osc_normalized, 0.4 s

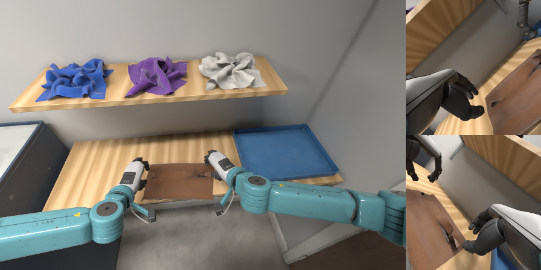R 459 -79 71, 40 14 -91, 85 31 42, 27, tips 15 26 124, 21 68 126, 4 68 126. L 462 148 66, 47 -5 -88, -88 9 -47, 27, tips 15 -25 124, 21 -67 125, 4 -68 125. Base. Camera 125 -9 611, 67 -8 -74, -12 -99 0

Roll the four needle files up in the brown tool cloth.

[-0.061, 0.022, -0.005, 0.002, -0.041, -0.070, 0.24, 0.000, -0.036, 0.000, -0.002, 0.031, -0.001, 0.000, 0.036, 0.000, -0.065, -0.002, -0.001, -0.004, -0.034, 0.007, 0.24, 0.000, 0.032, 0.000, 0.000, -0.041, 0.000, 0.000, -0.029, -0.002, 0.000, 0.000, 0.000]
